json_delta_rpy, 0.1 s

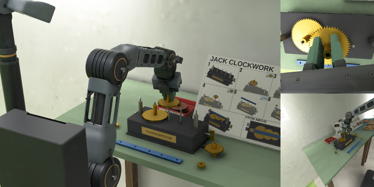R 550 1 174, 39 6 -92, 14 -99 0, 16. Base. Camera -885 -710 893, 79 46 -41, 49 -87 -3

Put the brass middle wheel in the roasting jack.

{"arm": {"position": {"x": 0.1, "y": 0.1, "z": -3.6}, "grip": 0.00}}
